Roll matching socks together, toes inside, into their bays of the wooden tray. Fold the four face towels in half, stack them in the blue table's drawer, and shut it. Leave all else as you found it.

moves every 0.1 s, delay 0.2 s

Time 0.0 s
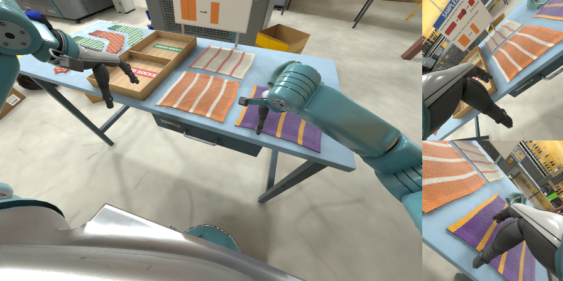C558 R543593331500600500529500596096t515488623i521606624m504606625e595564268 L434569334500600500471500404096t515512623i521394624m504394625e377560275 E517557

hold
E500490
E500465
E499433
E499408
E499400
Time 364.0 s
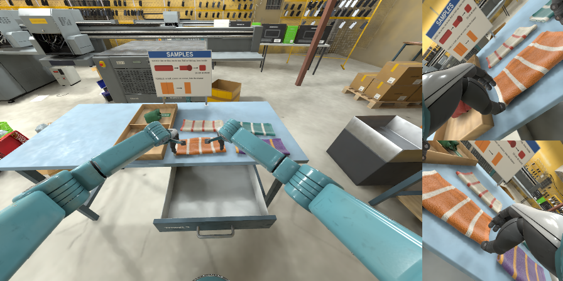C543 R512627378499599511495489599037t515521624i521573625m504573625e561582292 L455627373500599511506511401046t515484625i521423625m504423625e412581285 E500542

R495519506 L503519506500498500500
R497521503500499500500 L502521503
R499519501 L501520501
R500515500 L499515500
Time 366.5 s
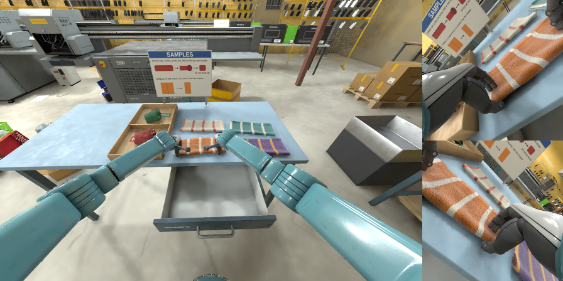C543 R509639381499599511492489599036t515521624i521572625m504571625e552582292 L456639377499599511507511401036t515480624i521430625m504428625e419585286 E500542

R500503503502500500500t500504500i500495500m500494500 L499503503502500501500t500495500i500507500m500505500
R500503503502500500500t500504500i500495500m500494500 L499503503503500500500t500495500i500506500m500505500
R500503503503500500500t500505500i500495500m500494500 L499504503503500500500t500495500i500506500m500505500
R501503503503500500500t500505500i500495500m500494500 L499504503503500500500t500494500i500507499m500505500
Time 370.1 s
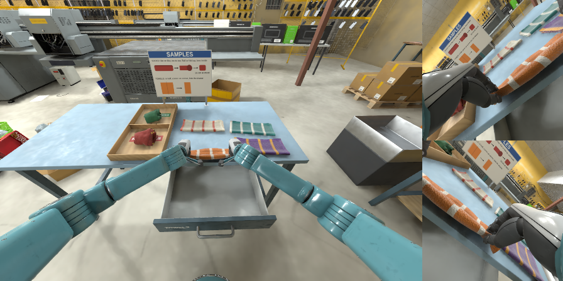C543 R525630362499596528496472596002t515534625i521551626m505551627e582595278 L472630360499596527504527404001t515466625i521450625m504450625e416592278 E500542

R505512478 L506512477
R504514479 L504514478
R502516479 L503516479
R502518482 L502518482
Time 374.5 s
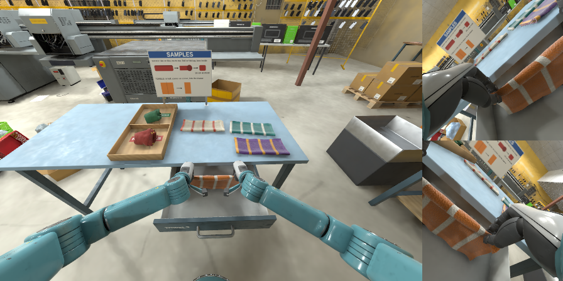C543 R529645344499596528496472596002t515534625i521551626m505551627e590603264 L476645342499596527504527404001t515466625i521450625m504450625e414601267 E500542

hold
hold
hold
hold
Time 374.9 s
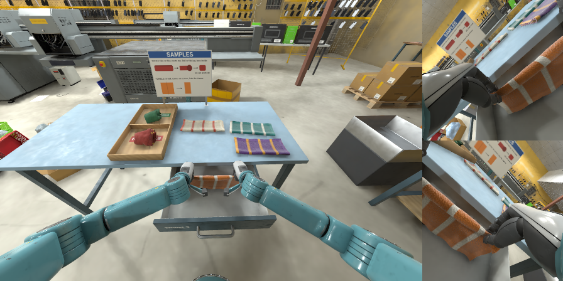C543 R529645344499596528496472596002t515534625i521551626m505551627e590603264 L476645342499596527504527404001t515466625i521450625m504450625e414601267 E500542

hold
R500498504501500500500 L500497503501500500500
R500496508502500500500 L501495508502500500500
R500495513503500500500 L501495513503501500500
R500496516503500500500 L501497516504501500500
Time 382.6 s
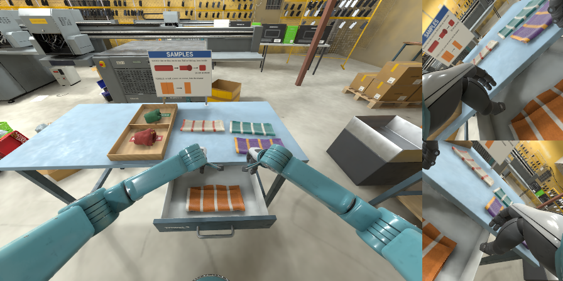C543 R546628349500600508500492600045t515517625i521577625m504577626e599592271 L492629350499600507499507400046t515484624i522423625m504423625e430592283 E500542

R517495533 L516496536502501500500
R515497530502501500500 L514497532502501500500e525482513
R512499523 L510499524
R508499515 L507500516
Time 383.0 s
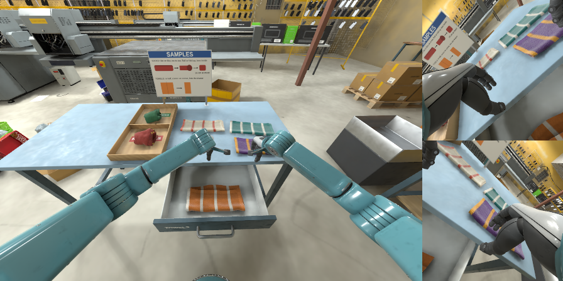C543 R552626362500600509502491600045t515517625i521577625m504577626e597589275 L498627364500600509498509400046t515484624i522423625m504423625e439587288 E500542

R503500507 L504500508
L501500503501501500500
R500500500
hold
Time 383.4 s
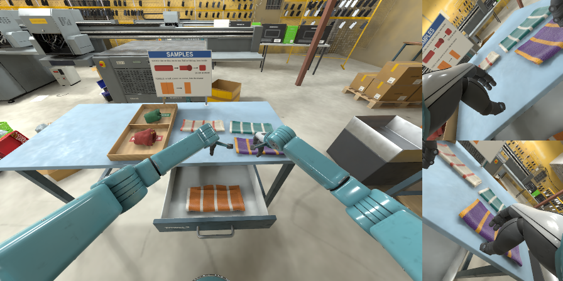C543 R555626368500599510502490599045t515517625i521577625m504577626e596587278 L500626370500600510497510400046t515484624i522423625m504423625e446582291 E500542

B500499500
B501492500
B502478500
L502500500 B503463500
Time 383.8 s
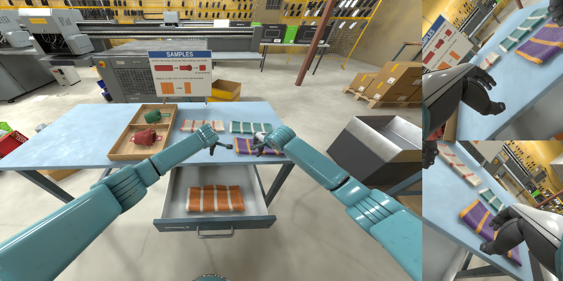C543 R555626368500599510502489599045t515517625i521577625m504577626e596587278 L500627370500599510497510401046t515484624i522423625m504423625e445582290 E500542

B504452500
B505446500
B505446500
B505450500
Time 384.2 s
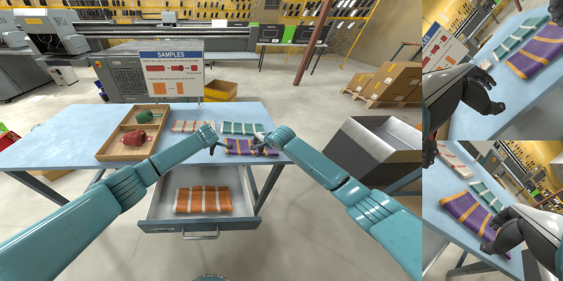C543 R555626368500599511502489599045t515517625i521577625m504577626e592587278 L500626370500599510496510401046t515484624i522423625m504423625e442582290 E500542

B504458500
B502471500
B501487500
hold
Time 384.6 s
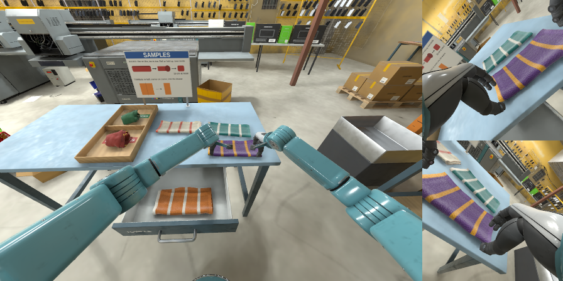C543 R555626368500599510502490599045t515517625i521577625m504577626e593587278 L500627370500599510497510401046t515484624i522423625m504423625e443582290 E500542

hold
hold
hold
hold
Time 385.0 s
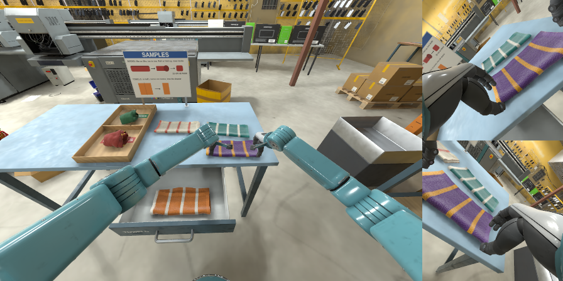C543 R555626368500599510502490599045t515517625i521577625m504577626e596587278 L500627370500599510497510401046t515484624i522423625m504423625e446582290 E500542

hold
R499503504 L500503504
R498508509 L500507509
R496514511 L500513511
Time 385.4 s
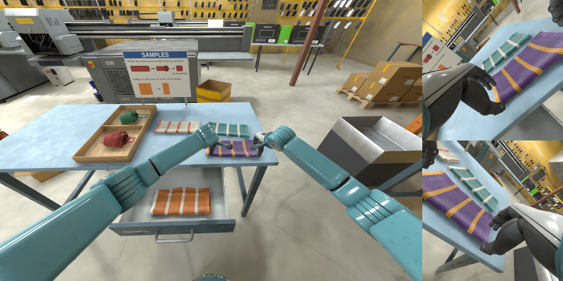C543 R555627369500599510502490599045t515517625i521577625m504577626e595587278 L500627370500599510497510401046t515484624i522423625m504423625e446582291 E500542

R496518510500501500500 L500518510e509496501
R498520506 L500520506e507496502
R500520502 L500519503e505497501
R501516500 L500515500e503498500
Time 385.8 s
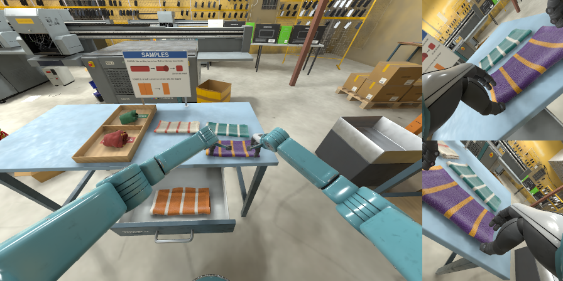C543 R554633372500599510503490599045t515517625i521577625m504577626e591588280 L500633374500600510497510401046t515484624i522423625m504423625e449581291 E500542

R499511500 L500510500e502499500
R499505500 L500505500e501499500
hold
hold
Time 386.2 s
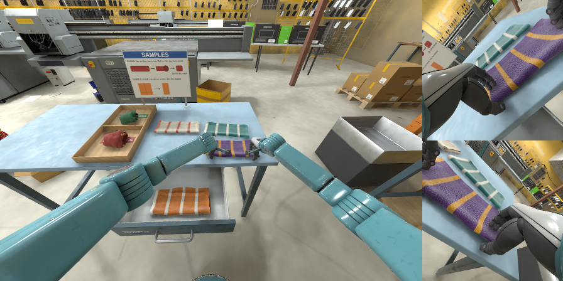C543 R554639372500599510503490599045t515517625i521577625m504577626e589590280 L500639374500599510497510401045t515484624i522423625m504423625e451580291 E500542

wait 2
R500501500m500500499 L500502500
R500502500 L500503500
L500503501
R500503500 L500504501i499501500
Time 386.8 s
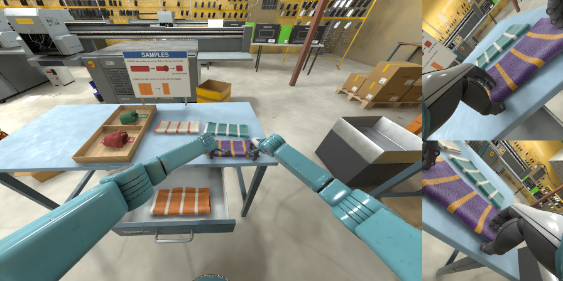C543 R554639373500599511503489599045t515517625i521577625m504577625e589590279 L500639374500599510497510401045t515484624i522423625m504423625e451580291 E500542

hold
hold
Rt500500499 Lt500499500
Rm500500501 Lt500498501
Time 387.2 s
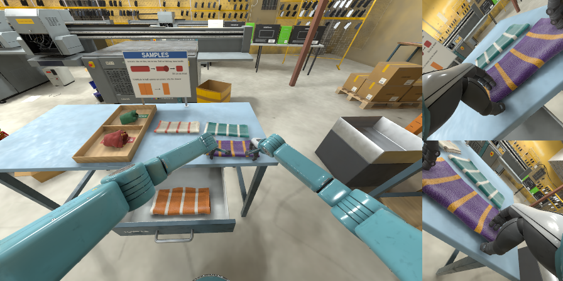C543 R554639373500599510503490599045t515517625i521577625m504577625e589590280 L500639375500599510496510401046t515484624i521423625m504423625e452580292 E500542

hold
Li500500501
L499504500
Lt501498500
Rt500502500i500498500m500497500 Lt501495500i501504500m500502501
R501502502t500504501i500496500m500495500 L499504501t501493499i500508499m500505500
R501502504i500496500m500495500 L499504503
R500502504t500504501i500496501m500495500 L499504504501499500500t500494500i500507500m500506500
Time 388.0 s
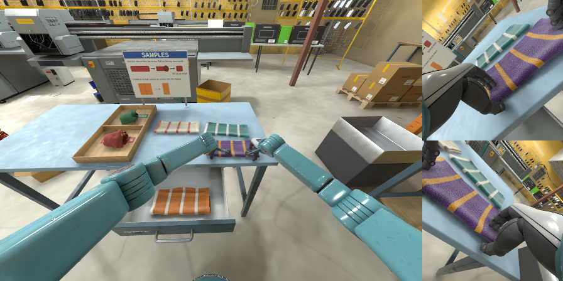C543 R554639373500599511503489599045t515517624i521577625m504577625e589590280 L500639375500600510496510401045t515483625i521424626m504423625e452579292 E500542

R500502504t500505500i500496500m500495500 L499503503i500505500m500505500
Rt500506500i500495500m500495500 L499503503501500500500t500497500i500505500m500505500
R500502504501500500500t500506500i500494500m500495500 L499504504502500500500t500495500i500507500m500505500
R500502504502500500500t500505500m500495500 L499504503502500500500t500494500m500505500
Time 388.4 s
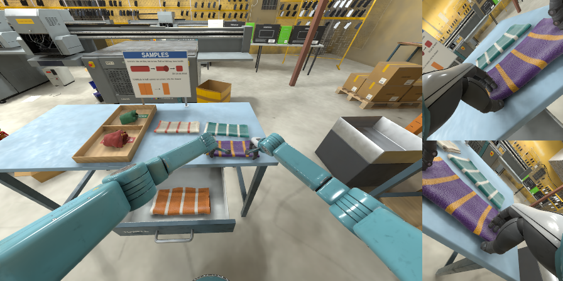C543 R554639374500599510503490599036t515520625i521571626m504571625e588590281 L500639376500599511497511401031t515477625i521432626m504430625e453579292 E500542

R500503503502500500500t500505500i500495500m500495500 L500504502502500500500i500506500m500504500
R500503503503500500500t500506500i500494500m500495500 L499504503503500500500t500494499i500507499m500505500
R500503503503500500500i500494500m500495500 L499504503504500500500t500494499i500507499m500505500
R501503503503500499500t500506500i500494500m500495500 L499504503504500500500i500507500
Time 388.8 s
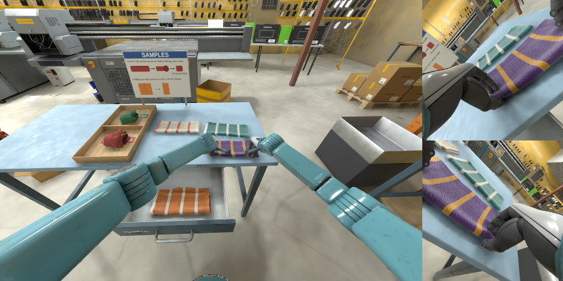C543 R554639376500599513503487599023t515526625i521565626m504564625e588590281 L501639378501599515497515401020t515472625i521439626m504437625e453579291 E500542

R501503503504500499500t500507500i500494500m500495500 L499504503505500500500t500496500m500504500
R500503503506500500500t500507500i500494500m500495500 L499504502505500500500t500496500i500506499m500504500
R501504503506500500500t500507499i500493499m500495499 L499505501505500500500t500495500i500508499m500504501
R501504502504500500500t500508499i500493499m500494499 L499505501t500494500m500504501
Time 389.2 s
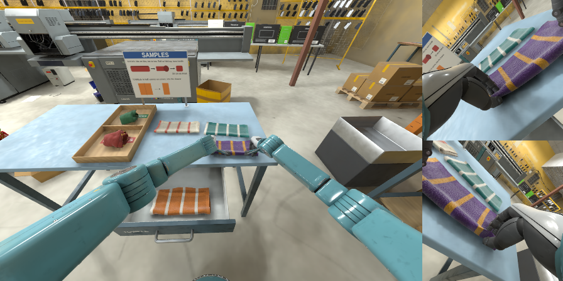C543 R554639377501598518503482598013t515531625i521559626m504559626e588591280 L501639379501598521497521402011t515469624i521444626m504441625e452581291 E500542

R501503501503500500500t500508499i500493499m500494500 L499505501501499501500t500499500i500503499m500505500
Rt499503499i500493499 Lm500507499
R501504501i499497499m500494499 Lm500507499
Rm500492499 L498505500500500500500m500507499
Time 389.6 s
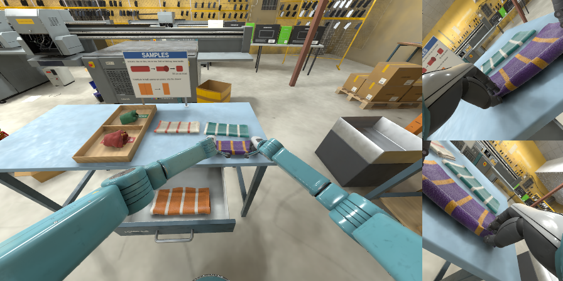C543 R554639378501597525503475597005t516535626i522555626m504555626e588593278 L501639379501597525497525403008t515469625i522446627m504445626e452582291 E500542

Rt501519495i498489496m500494497 Lt501489498i499508498m500503498
R501504500t503532487i498481491m501491494 Lt502475491i498517493m501507495
Rt505543479i498475486m501488491 Lt504463484i497525488m501511492
Lt505462481i497526486m501514492
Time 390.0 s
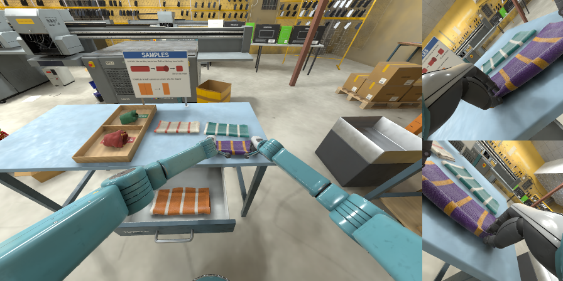C543 R554639378501597526503474597004t515532626i521551626m504551627e588593278 L501638379501597526497526403007t515469625i522446626m504449627e451582290 E500542

Ri497473486m500488493 Lt505463482
Rt503540480 Lt505463482
L499503500m498513493
hold
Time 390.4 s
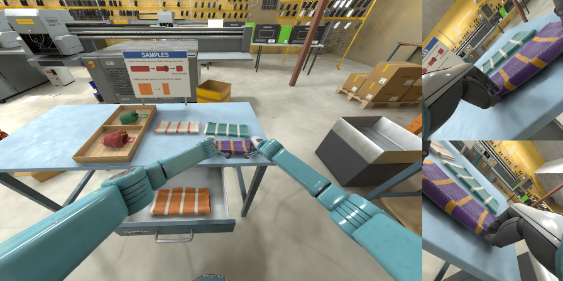C543 R554639378501597525503475597001t517536625i521553626m509551625e588593278 L501639379501597526497526403003t516466624i521448626m507449625e451582290 E500542

R500502500 L499502500
R500496498 L499496499i497526487
R500487496 L498488497e487493505
R500478493 L498478493m499514493e481491507
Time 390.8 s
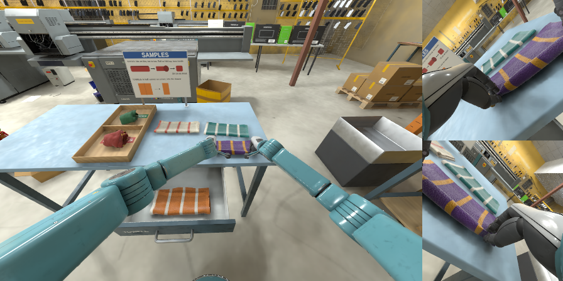C543 R554639378501597525503475597001t517536625i522553626m508552625e588593278 L501639379501597526497526403003t515466624i521448626m506448625e451582290 E500542

R499471490 L498471490e479493506
R498469487 L498469487t505462482e480495504
R497470486 L497471486i497526486m502514492e481495503
R495471485 L495472485t505461481e481495503
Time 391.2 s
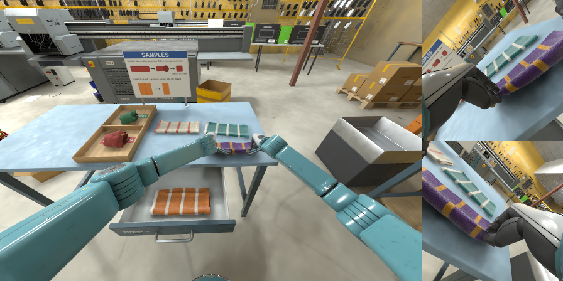C543 R554630374501597525503475597001t517536625i522553626m508552625e592591277 L500630376501597526497526403002t515467625i521449626m504449626e444580292 E500542

R492473483 L492473483e480495502
R490475482 L490475481500499500500e479496501
R487478481 L487478480e480501498
R482487481500499500500 L482487480e477505494
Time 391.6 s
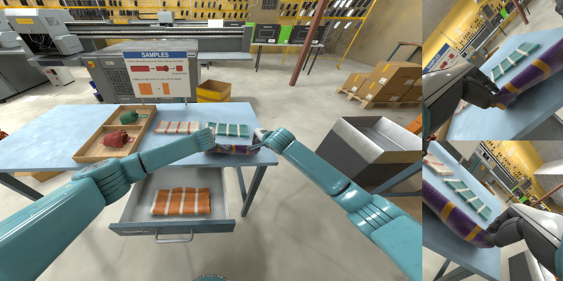C543 R552618368501597525503475597001t517536625i522553626m508552625e596589276 L498618369501597526497526403002t515466625i521449626m502450625e435578293 E500542

R477494482 L477494480499499500500
R473499483 L473499481
R471500485500499500500 L471501483
R470501486 L470501486500499501500
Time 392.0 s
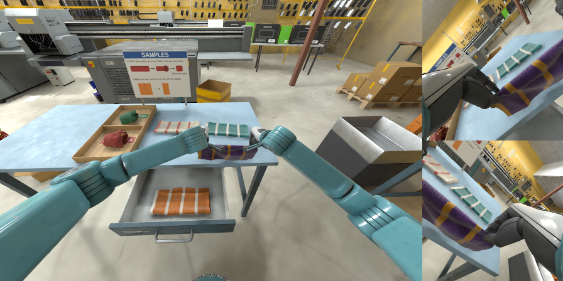C543 R544611359500597525502475597001t517536625i522553626m508552625e596590275 L491611360501597526498526403002t515466625i521449626m502450625e424579291 E500542

R470502488 L470501487
R469502490500499499500 L470501488500499500500
R468502491 L469502490e471497486
R468502493500499500500 L468502492499499500500e471495486
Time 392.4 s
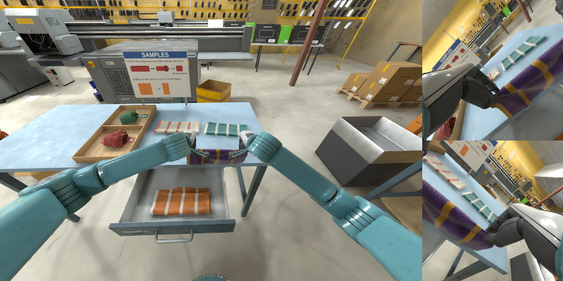C543 R531612353500597526501474597001t517536625i522553626m508552625e588593277 L478611354500597526499526403002t515466625i521449626m502450625e412580285 E500542

R468503495 L468504493e473495484
R468506497500499500500 L468506494500499500500e474496483
R469508498 L468508495
R470512498501499500500e478502503 L469512496500499500500
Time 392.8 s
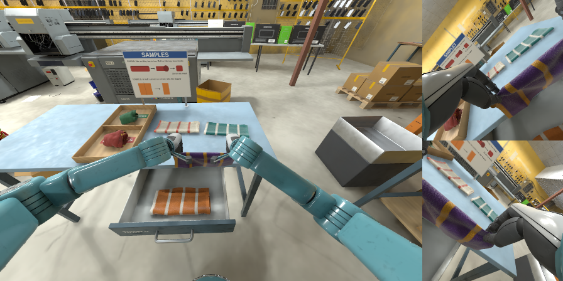C543 R516613350500597526500474597001t517536625i522553626m508552625e575596280 L462613349500597525501525403002t515466625i521449626m502450625e397578277 E500542

R470514498e480502501 L470514497501499500500
R472517498501499500500 L472517497
R474520498501499500500 L473520497501499500500
R476522498502499501500 L475522497501499500500
